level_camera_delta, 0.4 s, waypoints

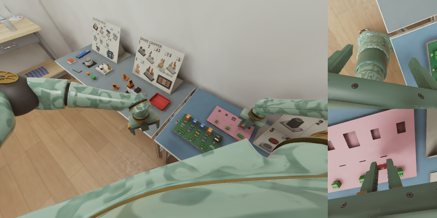R 470 644 311, 1 100 0, 76 -1 -64, 18. L -91 544 246, 0 100 0, 95 0 30, 110. Base. Camera 701, 0 83 56, 100 0 0

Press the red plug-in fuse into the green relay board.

R413462507500499501482 L500500500
